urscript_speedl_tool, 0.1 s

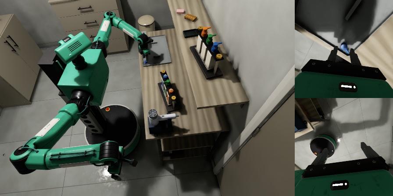R -222 919 235, 0 100 0, -11 0 -99, 110. L -138 1193 1247, -1 100 -2, 54 -1 -84, 40. Base. Camera 1250, -8 82 56, 99 10 0

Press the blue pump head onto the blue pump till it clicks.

speedl(in_tool([0.000, 0.000, 0.000, 0.00, 0.00, 0.00]), a=5) # right
rq_move(0) # right
speedl(in_tool([0.002, 0.001, 0.077, 0.00, 0.00, 0.00]), a=5) # left
rq_move(161) # left
set_base([0.000, 0.000, 0.00])
